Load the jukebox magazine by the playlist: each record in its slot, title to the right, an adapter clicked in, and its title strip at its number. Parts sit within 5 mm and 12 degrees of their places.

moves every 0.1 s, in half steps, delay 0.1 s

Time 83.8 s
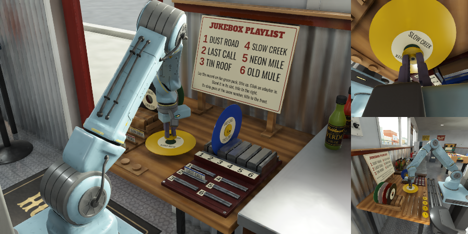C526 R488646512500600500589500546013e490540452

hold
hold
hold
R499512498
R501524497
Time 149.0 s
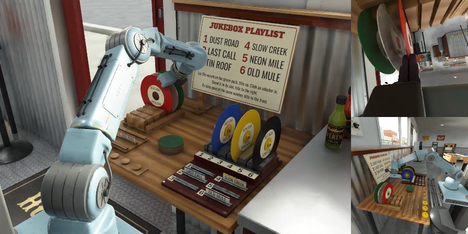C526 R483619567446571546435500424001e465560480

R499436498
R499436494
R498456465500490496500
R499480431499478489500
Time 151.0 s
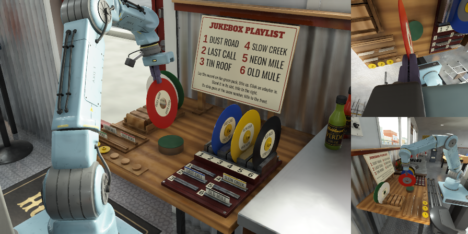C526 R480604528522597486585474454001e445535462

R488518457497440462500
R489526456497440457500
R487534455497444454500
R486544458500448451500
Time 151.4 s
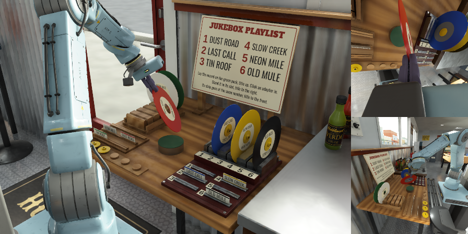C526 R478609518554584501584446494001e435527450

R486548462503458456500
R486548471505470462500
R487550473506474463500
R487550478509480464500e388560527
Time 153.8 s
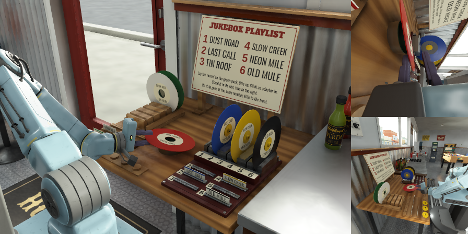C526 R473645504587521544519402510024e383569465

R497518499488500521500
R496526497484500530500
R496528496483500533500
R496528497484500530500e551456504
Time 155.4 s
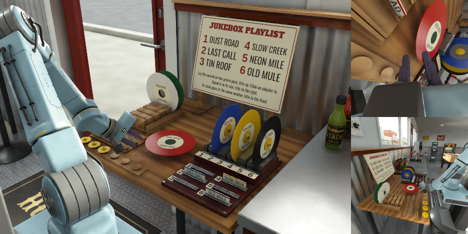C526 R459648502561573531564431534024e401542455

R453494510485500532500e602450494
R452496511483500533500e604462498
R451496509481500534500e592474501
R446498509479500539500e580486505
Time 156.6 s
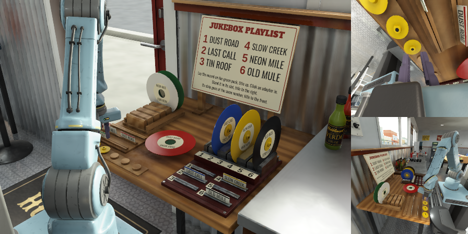C526 R429645508501600500589500546021e444532458

hold
hold
R499524494501500502500
R496546488
R498542492
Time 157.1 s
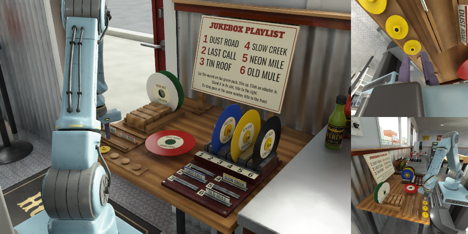C526 R430647507500600500589500546021e445533459

R502526499
R503514501
R501508502
hold
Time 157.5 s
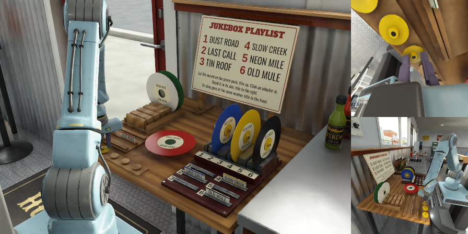C526 R430654507500600500589500546021e444536463

hold
R500500500500500500490
R500500500500500500479
hold
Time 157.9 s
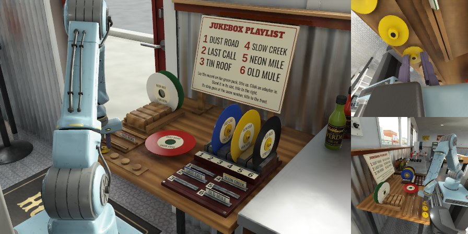C526 R430654507500600500589500546018e444536463

hold
hold
hold
R500472500
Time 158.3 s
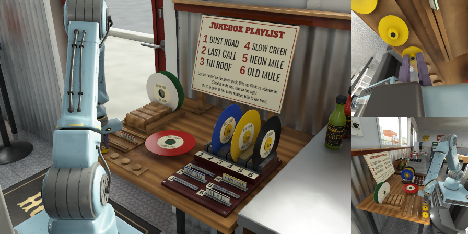C526 R430654507500600500589500546013e444536463

R507444501
R537442502
R572458505
R602478507
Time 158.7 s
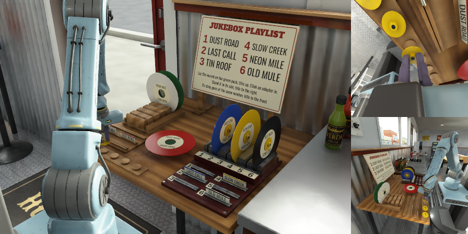C526 R435644507500600500589500546013e450531456

R617494507
R627502508
R625504509
R623504508
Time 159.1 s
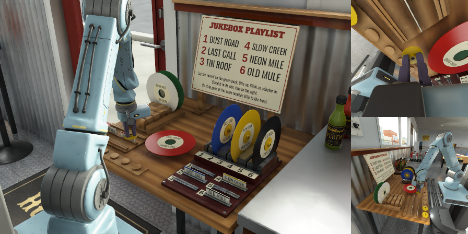C526 R458643509499600500589501546013e461531455

R619506506
R598510505
R569514504
R535510503
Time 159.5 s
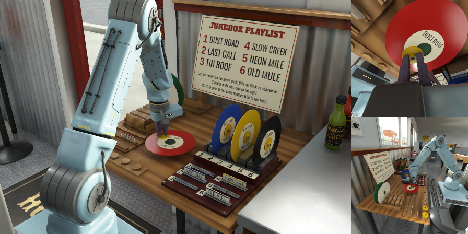C526 R485645511499600500589501546013e476536455

R512504501
hold
hold
R498514501
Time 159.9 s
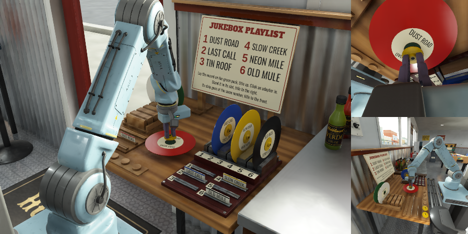C526 R487646511500600500589500546013e477536455

R498526501
R498526501
R500518500
R500518500
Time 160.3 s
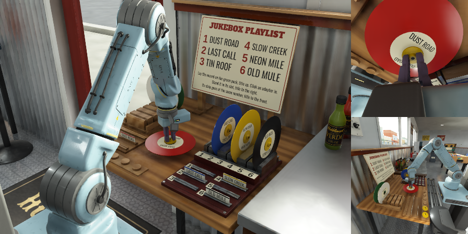C526 R487650511500600500589500546013e478539457

R500524500
hold
hold
R500510500
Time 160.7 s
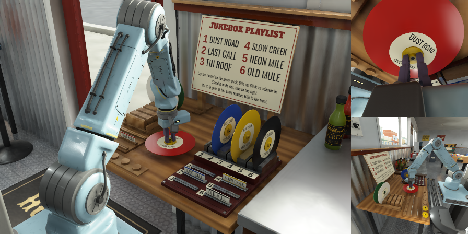C526 R487650511500600501589500546013e478539458

R498498501498504501500
R498492501500516500500
R498490501500530500500
R501494502500548500500
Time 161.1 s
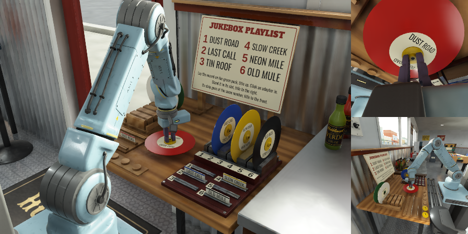C526 R487649511500600500591500541013e477538457

R500498504500562500500
R498498505499566498500
R500498504499564498500
R501498502500552500500
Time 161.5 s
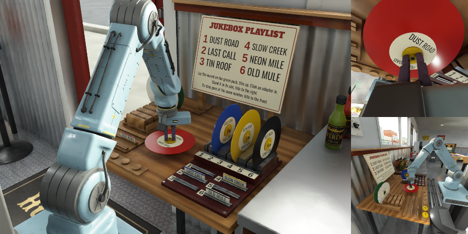C526 R487649512500600500600500500013e473538459

R501500502500538500500
R500500500500520500500
R500500500
hold
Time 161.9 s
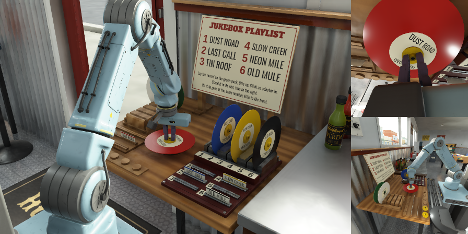C526 R487649512500600500595500470013e470538460

R500500500500500500500
hold
R500506500
R500512500500500500511
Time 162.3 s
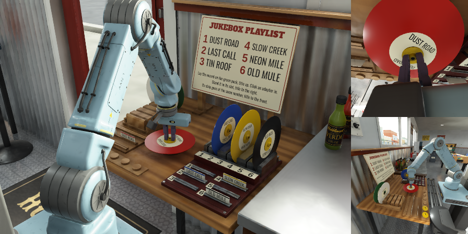C526 R487649512500600500595500470013e470538460

R500510500
hold
hold
R499498498
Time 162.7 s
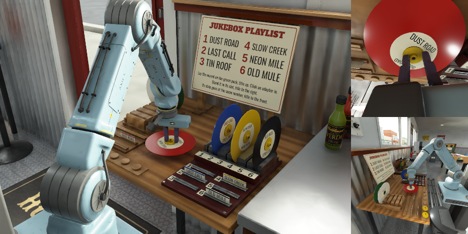C526 R487650512500600500595500470024e470539461

R494486496501494493500
R486474494502486481500
R474480488503476465500e428474491
R469492482502468454500e409478496
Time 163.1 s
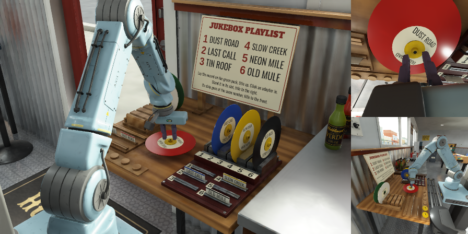C526 R485647511510600501597491477024e465536460

R469498482505468455500e402486500
R470500484505472460500e403494502
R472500485504472462500e399502503
R473500487502474463500e394510503
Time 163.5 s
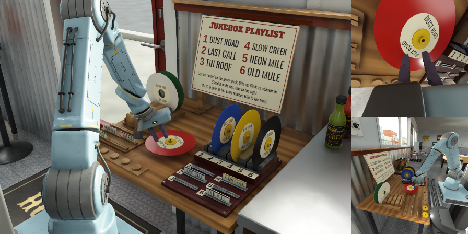C526 R479646507539591510592461498024e445533459

R475500486503476465500e394518503
R476500487502476468500e395522501
R476500487502476468500e401526498
R475502486503476465500e403534497
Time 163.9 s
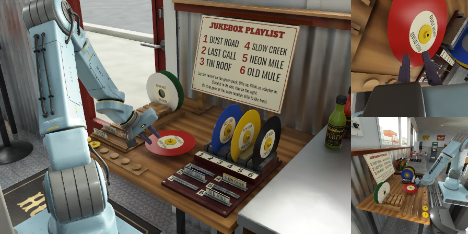C526 R473646504558579520578439513024e423536460

R475502486505476464500e407538497
R473504487503476465500e419538498
R479512490502480472500
R485522492504484480500
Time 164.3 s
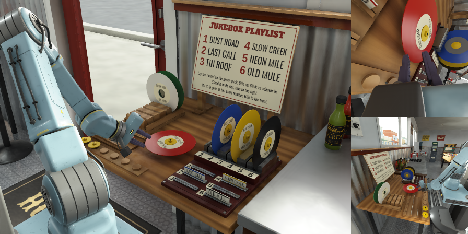C526 R468647501571561534557421524024e404543459

R491518496502492490500
R497508499
hold
R500500500500500500500
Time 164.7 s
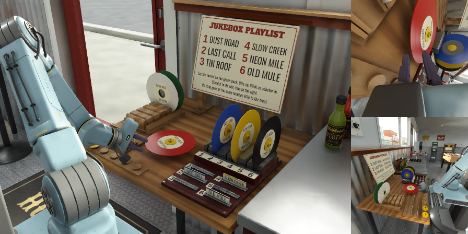C526 R466650500573556538550417526024e399549461

R501502502
R514512506
R528522511
R529520513
R521514512
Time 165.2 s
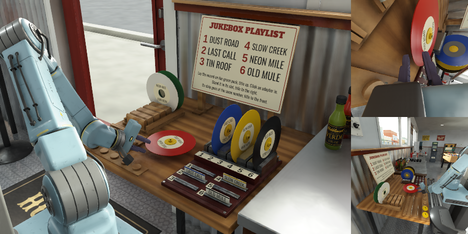C526 R469653501574556538550417526024e401551465

R514506506501500497500
R509496504503500492500e484516504
R504484503508500485500
R504478503513500476500
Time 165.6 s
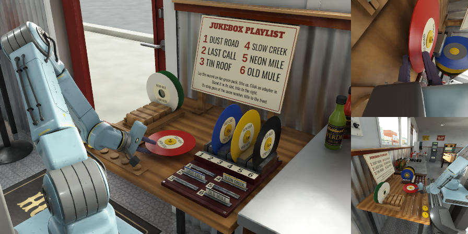C526 R473654503575554539548416525024e402554468

R504474503514500471500
R501474502516500470500
R501478502515500472500
R503482501513500476500
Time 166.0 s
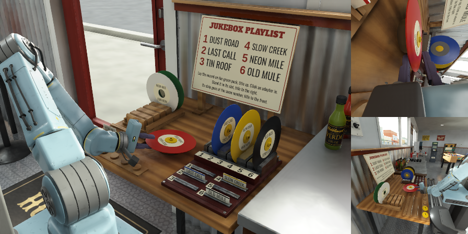C526 R474649504584534543530406515024e392562467

R500490500508500485500
hold
R500500500
R500500500500500500476
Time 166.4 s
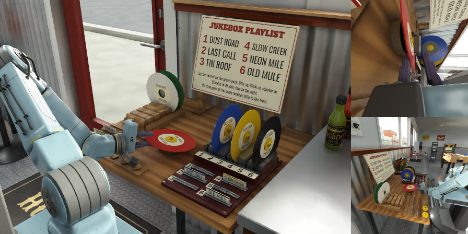C526 R474646504587521545518402509024e387568467

R500500500
hold
hold
hold
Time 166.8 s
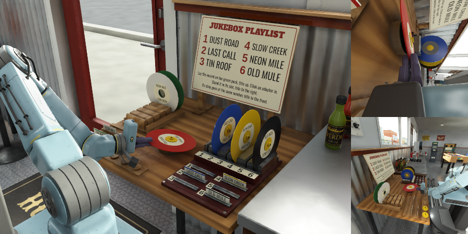C526 R474646504587520545518402509002e387568467

hold
hold
hold
R497472499499504507500e508462480
R496444497500510513500e515422459
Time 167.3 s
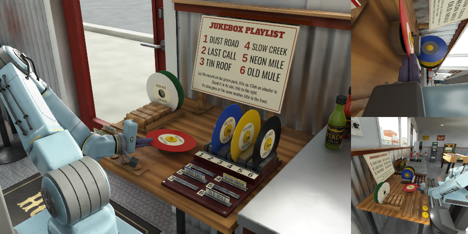C526 R474646504587521544518402509001e387565465

R493428495504518525500e529396441
R488428495504524536500e548384429
R489424492504528540500e574378425
R496428491505530542500e595388430
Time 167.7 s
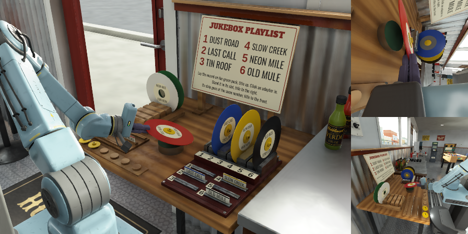C526 R472632503587536534537407504001e393547455

R498426492506532544500
R508426485507532546500
R519422479506534548500
R535420471505538551500
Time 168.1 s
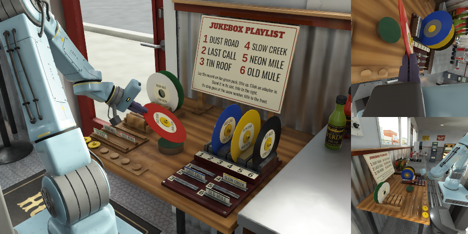C526 R471616500576563517565425488001e416524439

R547422465505540555500
R562426458505538555500
R577430453505540555500
R583438447504540554500
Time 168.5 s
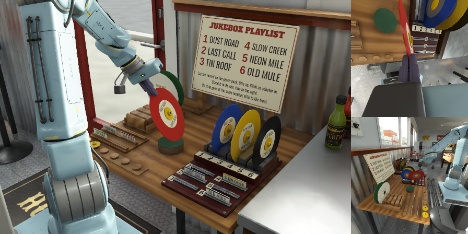C526 R481599493547588503583457464001e438514423

R587444446505538551500
R579452447507532546500
R562464458504524536500
R539478474503516523500
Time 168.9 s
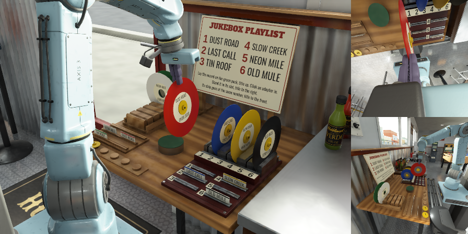C526 R499586482510599500580491440001e448513419

R515492490
hold
hold
R504504503
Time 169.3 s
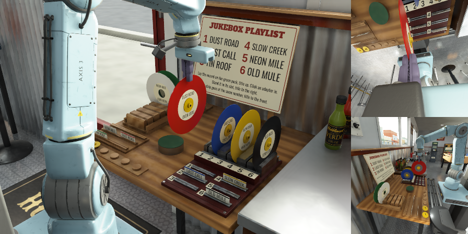C526 R504583478500600501576500435001e451513420

R519514520498500501500
R536524540
R549534558e517532588
R556538564
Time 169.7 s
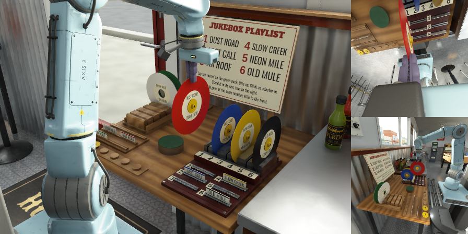C526 R509587485499600499576500435001e454518433

R561540568
R562542565
R555546562
R547550555
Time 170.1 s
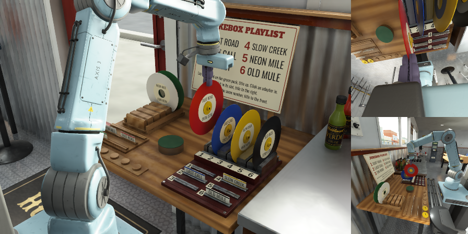C526 R521594497500600499576500435001e460526447

R530554534
R512558516
R504558504
R502554499
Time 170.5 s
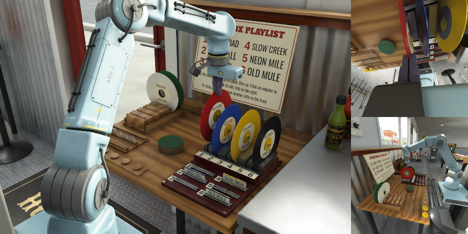C526 R528606506500600500576500435001e467534457

R501540497e498512514
R499528498
R500514500
hold
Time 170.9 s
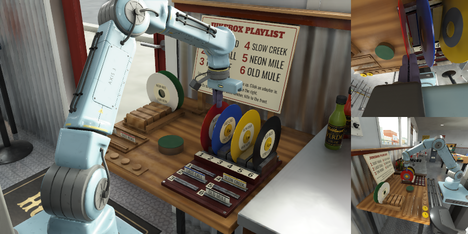C526 R528616506500600500576500435001e467537460

hold
R500506500500500500510
R500506500500500500507
hold
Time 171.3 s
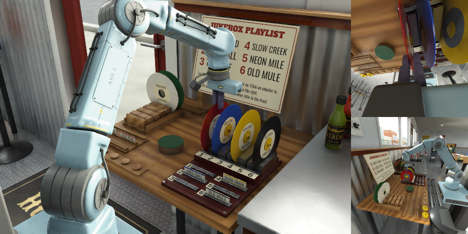C526 R528617506499600500576501435013e467537460

hold
R500480500
R498448501
R481444498499510498500
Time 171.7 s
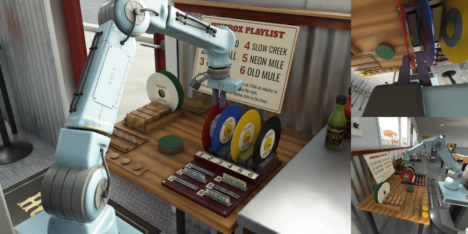C526 R528613506500600500576500435013e467536460

R452474493499524498500
R420502488500540500500
R395510481500556500500
R381516485500564500500
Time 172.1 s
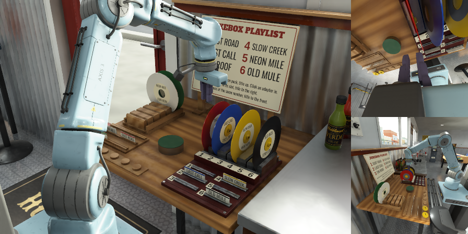C526 R515609503500600500559500419013e459531455

R377528496500564500500e410488489
R383540507500560500503e411502502
R383548516500560500503
R388552522500556500500
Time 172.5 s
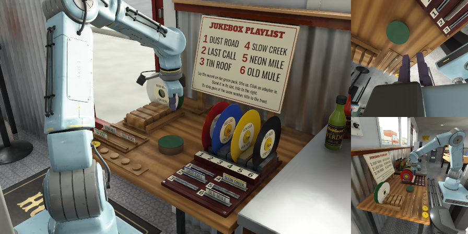C526 R489616503500600500515500401016e439528452

R391558527500554500500
R395560532500552500500
R396562534500552500500e411550528
R394564535502552499500e408558526
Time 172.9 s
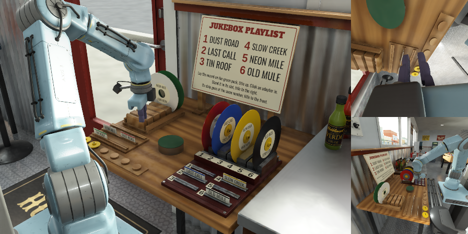C526 R465629509500600500473500404016e421534457

R396564534503550501500e412560521
R407558528501546502500
R427546523500536500500
R451530518502524499500
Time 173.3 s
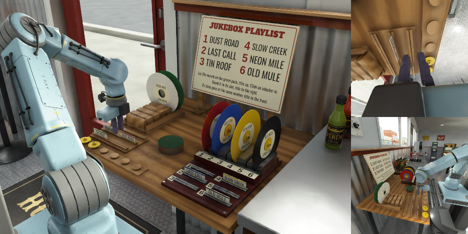C526 R442643516500600499438500421016e399550462

R479512508
R496502502501502502500
hold
hold
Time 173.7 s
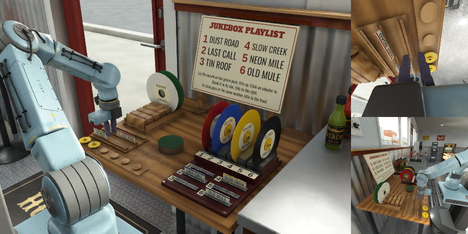C526 R439644517500600500435500424016e396552462

R526500516
R551502535
R559508542
R549512536
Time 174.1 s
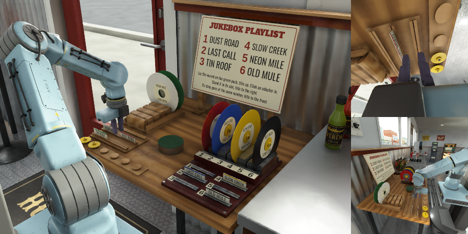C526 R446645522500600500435500424016e400553466

R529520522
R509528509
R497528499
R496524493
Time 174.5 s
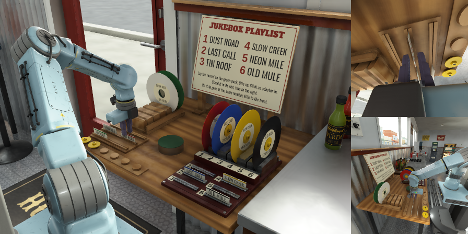C526 R451650526500600500435500424016e406558473

R496518493
R496510496
R496504497
hold
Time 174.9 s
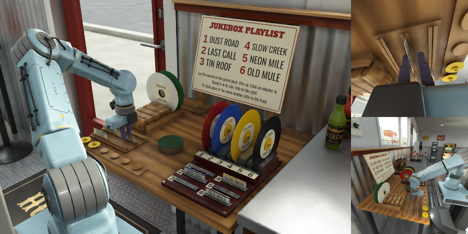C526 R450653525500600500435500424016e405559473

hold
R500500500500500500484
hold
hold
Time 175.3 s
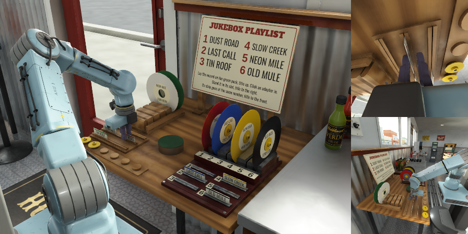C526 R450653525500600500435500424010e405559473

hold
hold
hold
hold
hold
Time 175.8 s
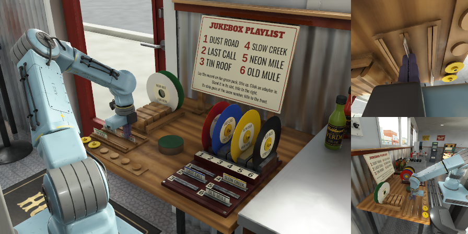C526 R450653525500600500435500424000e405559473

R500468500
R504440496
R532442471e515460477
R565464443e529460481
